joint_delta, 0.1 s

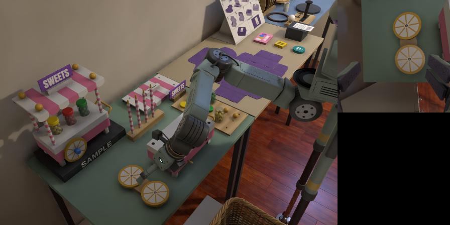R joints -13 111 -87 94 -98 92 125, 581 495 174, 47 14 -87, -24 -93 -27, 112. Torso joints 600. Base. Camera 237 963 936, 38 -65 -66, -87 -49 -3

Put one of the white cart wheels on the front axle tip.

R484503400565398486439500 B500500500
